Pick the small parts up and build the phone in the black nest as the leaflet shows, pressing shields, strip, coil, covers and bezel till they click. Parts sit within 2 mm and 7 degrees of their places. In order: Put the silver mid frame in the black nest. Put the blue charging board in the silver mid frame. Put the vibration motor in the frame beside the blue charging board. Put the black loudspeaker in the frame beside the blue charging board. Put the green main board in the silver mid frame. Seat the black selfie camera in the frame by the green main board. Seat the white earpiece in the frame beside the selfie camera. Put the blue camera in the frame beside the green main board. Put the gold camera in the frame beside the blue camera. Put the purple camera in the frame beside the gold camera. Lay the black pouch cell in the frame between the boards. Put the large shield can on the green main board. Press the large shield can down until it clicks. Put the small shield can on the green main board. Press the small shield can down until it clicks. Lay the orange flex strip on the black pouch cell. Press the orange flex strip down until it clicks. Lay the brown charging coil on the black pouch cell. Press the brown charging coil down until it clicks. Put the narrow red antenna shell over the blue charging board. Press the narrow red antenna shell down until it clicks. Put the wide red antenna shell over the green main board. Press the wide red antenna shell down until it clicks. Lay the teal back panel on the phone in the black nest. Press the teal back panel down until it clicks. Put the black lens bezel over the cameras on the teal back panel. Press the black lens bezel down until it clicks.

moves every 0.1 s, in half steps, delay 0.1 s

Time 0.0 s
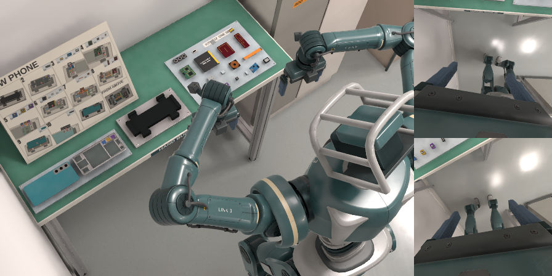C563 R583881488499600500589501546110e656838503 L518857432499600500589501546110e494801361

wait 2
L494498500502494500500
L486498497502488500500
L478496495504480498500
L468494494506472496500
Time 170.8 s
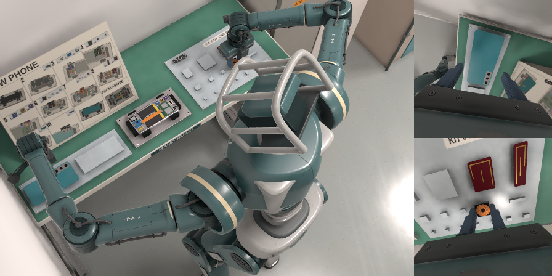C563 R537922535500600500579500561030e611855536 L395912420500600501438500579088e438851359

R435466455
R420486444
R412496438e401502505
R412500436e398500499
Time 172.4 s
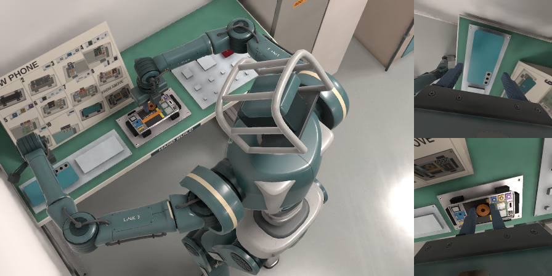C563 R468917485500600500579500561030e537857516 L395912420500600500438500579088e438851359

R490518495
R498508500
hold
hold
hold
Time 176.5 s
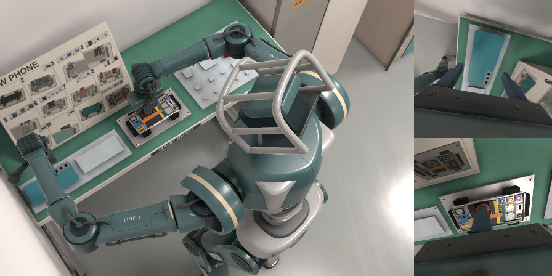C563 R466921484499600500579500561000e535859512 L395912420500600501438500579088e438851359

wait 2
R500518500
R500512500
R500508500
R500504500
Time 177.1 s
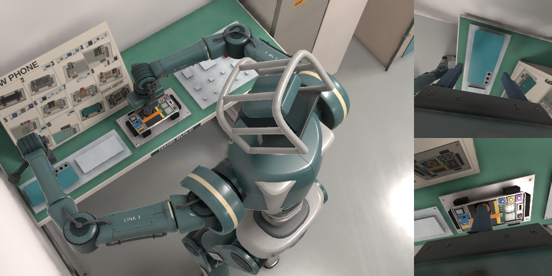C563 R466921484500600500579500561000e535859512 L395912420500600501438500579088e438851359

hold
R500502500
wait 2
R502490502
R507478509500500500534
R526474528
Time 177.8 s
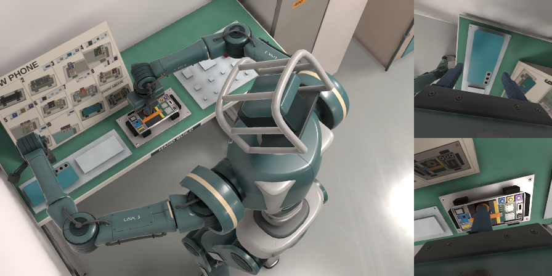C563 R466921484500600500579500561000e535859513 L395912420501600501438500579088e438851359

R547478547
R564488562
R571496569
R573500571
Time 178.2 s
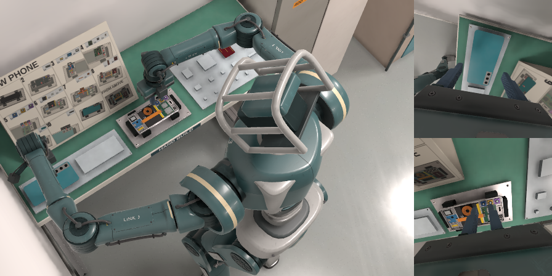C563 R475916494499600500579500561028e545856522 L395912420501600501438500579088e438851359

R573500573
R575500575
R575500573
R573500571
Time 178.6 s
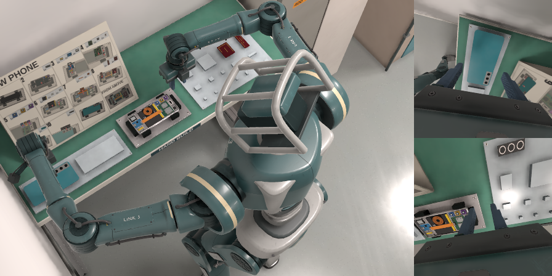C563 R492916510499600500579501561034e563855533 L395912420501600501438500579088e438851359

R575502573498500498500
R573502571
R573500571
R575500573
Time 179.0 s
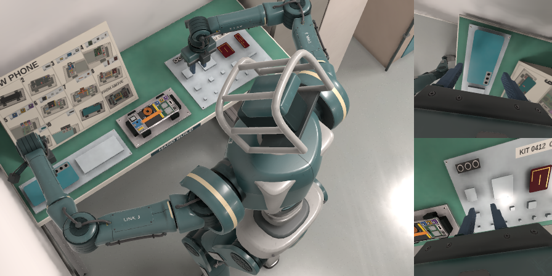C563 R508916526499600499579501561034e582855538 L395912420501600501438500579088e438851359

R573500573
R573500573
R575500575
R575502573e561490492
